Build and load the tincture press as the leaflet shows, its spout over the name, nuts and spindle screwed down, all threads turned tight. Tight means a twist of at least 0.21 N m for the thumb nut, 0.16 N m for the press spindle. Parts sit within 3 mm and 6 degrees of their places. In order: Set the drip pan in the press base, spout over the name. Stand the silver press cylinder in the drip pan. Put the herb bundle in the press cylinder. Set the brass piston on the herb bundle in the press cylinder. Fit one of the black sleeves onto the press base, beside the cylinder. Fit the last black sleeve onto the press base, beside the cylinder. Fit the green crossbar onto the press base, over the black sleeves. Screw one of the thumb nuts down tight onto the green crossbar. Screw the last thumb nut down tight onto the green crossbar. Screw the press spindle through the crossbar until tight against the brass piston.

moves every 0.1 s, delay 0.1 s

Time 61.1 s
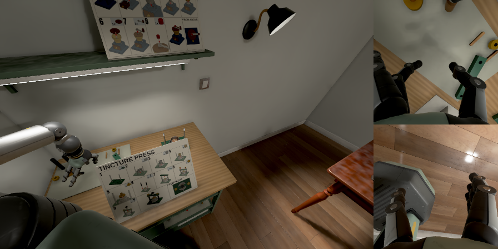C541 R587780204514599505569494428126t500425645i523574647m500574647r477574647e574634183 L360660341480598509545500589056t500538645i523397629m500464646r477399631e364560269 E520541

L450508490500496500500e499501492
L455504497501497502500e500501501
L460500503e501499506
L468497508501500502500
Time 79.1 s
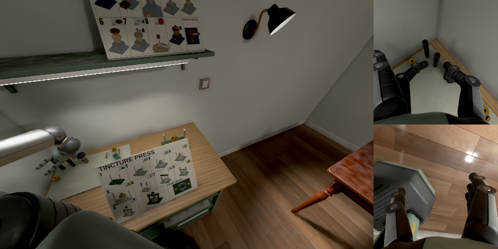C541 R587780204514599505569494428126t500425645i523574647m500574647r477574647e574634183 L329646353429566525533500595030t500525645i523400631m500477647r477397629e364560270 E520541

L499501500
L496504502500501500500
L491509504
L487514506
L487516507
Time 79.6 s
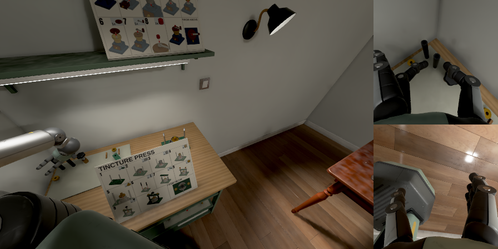C541 R587780204514599505569494428126t500425645i523574647m500574647r477574647e574634183 L327648354429566525533500594030t500525645i523400631m500477647r477397629e364560272 E520541

L488516505
L491512503
L495507501
L498503500
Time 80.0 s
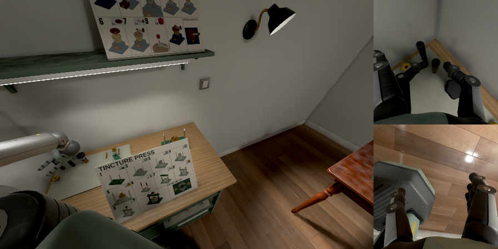C541 R587780204514599505569493428126t500425645i523574647m500574647r477574647e574634182 L321655356429566525533500594030t500525645i523400631m500477647r477397629e366559278 E520541

hold
hold
hold
L501499498t500496500i500498498m500503500
Lt500495500m500505500
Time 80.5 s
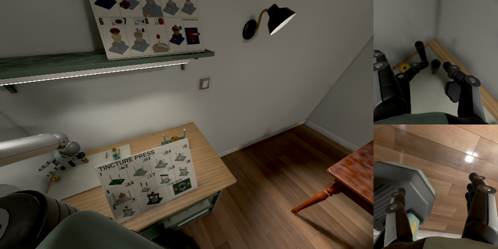C541 R587780204514599505569494428126t500425645i523574647m500574647r477574647e574634183 L321657356429566525533500594030t500525645i523400631m500477647r477397629e366559279 E520541

L501499498t500495500
Lt500495500m500505500
Lt500495500m500505500
Lt500495500m500505500
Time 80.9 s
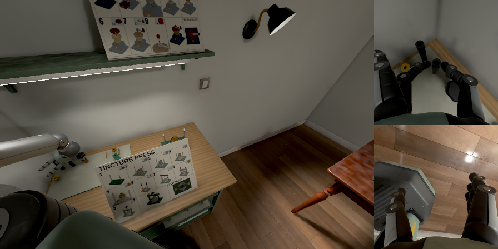C541 R587780204514599505569494428126t500425645i523574647m500574647r477574647e574634183 L321657356429566525533500594019t500519645i523400632m500482647r477397629e366559279 E520541

Lt500495500m500505500
Lt500497499m500505498r500501501
Lt500493497i500500499m500512495r500505504
Lt500488494i500503503m500519491r500506505
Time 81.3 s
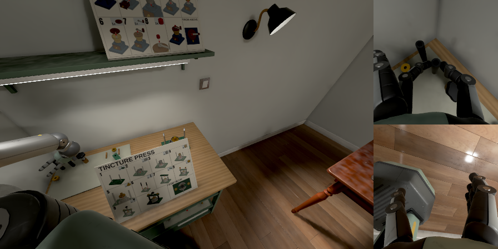C541 R587780204514599505569494428126t500425645i523574647m500574647r477574647e574634183 L321657356429566525533500594015t500517645i523401632m500484647r477398629e366559279 E520541

L500497499i500506504r500506505
L500494499t500487495i500506504m500519492r500506505
L501490500500501500500i500506504r500506505
L501485501i500507504r500507505
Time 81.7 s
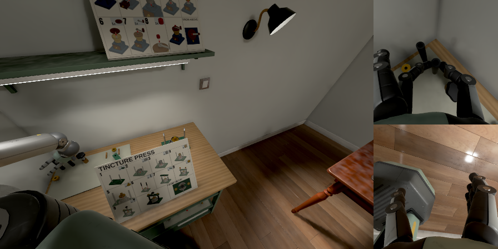C541 R587780204514599505569494428126t500425645i523574647m500574647r477574647e574634183 L321655356429566525534500594012t500516644i523408637m500485646r477405635e366559278 E520541

L501478503500504500500i500507504r500507504
L502472507500507500500i500507504r500506504
L503467512501511501500t500490496i500507504m500517493r500506504
L506464516501514501500t500494498i500507504m500511496r500507504
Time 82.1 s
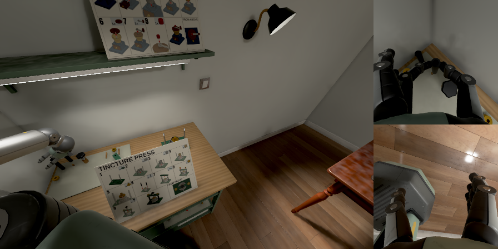C541 R587780204514599505569494428126t500425645i523574647m500574647r477574647e574634183 L321645359431566531541500591012t500516645i523416642m500485646r477412641e364559271 E520541

L513464519501516501500t500495498i500505502m500509497r500503501
L520467521501517502500i500502501
L530473520502515502500r500501500
L538479518502513502500i500499499r500503501
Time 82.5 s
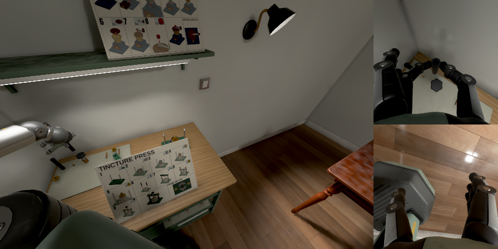C541 R587780204514599505569494428126t500425645i523574647m500574647r477574647e574634183 L326632367438564545560500580013t500516645i523421645m500485646r477417643e363557263 E520541

L547484516501510501500
L553489514501507501500e502502512
L557492513502506501500e503503516
L557493512502505501500e504501522
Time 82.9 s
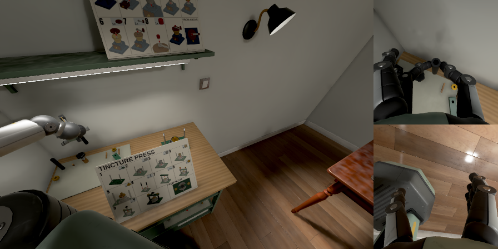C541 R587780204514599505569494428126t500425645i523574647m500574647r477574647e574634183 L349625376446562557572500569014t500516645i523421644m500485646r477420644e363556265 E520541

L557493512501505501500e506501528
L557493512501506501500
L557493511501506501500
L558493511501505501500
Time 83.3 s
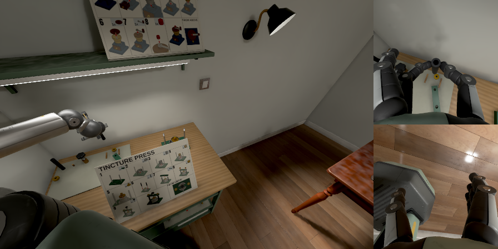C541 R587780204514599505569494428126t500425645i523574647m500574647r477574647e574635183 L371623381449560562577500564014t500516645i523420644m500485646r477420644e365557276 E520541

L557493511502505501500
L558493511502505501500
L558493511501505501500
L557492511501505501500t500494498m500510496
